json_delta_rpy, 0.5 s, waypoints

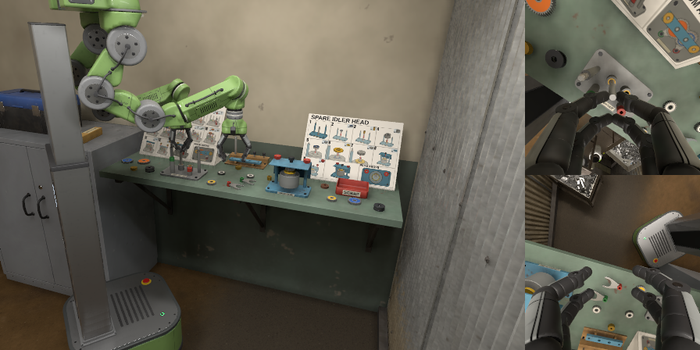R 422 -259 172, 0 0 -100, -87 50 0, 57, tips 18 -36 147, 18 36 147, -18 36 147, -18 -36 147. L 335 70 121, 1 1 -100, 98 -19 1, 7, tips 18 11 147, 18 -12 147, -18 -6 145, -18 6 145. Base. Camera -192 -1408 626, 51 78 -37, 85 -53 4

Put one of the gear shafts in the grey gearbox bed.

{"right": {"position": {"x": 0.5, "y": 0.1, "z": -0.2}, "thumb": {"thumb_x": 0.0, "thumb_y": -1.0, "thumb_z": 0.1}, "index": {"index_x": 0.0, "index_y": 0.4, "index_z": 0.0}, "middle": {"middle_x": 0.0, "middle_y": 0.4, "middle_z": 0.0}, "ring": {"ring_x": 0.0, "ring_y": -0.4, "ring_z": 0.0}}, "left": {"position": {"x": -0.3, "y": 0.3, "z": -1.7}, "rotation": {"roll": 0.0, "pitch": 0.1, "yaw": 0.0}, "grip": 0.15, "thumb": {"thumb_x": 0.0, "thumb_y": 6.4, "thumb_z": 0.1}, "index": {"index_x": 0.0, "index_y": -6.5, "index_z": 0.1}, "middle": {"middle_x": 0.0, "middle_y": -8.7, "middle_z": 0.7}, "ring": {"ring_x": 0.0, "ring_y": 8.7, "ring_z": 0.6}}}
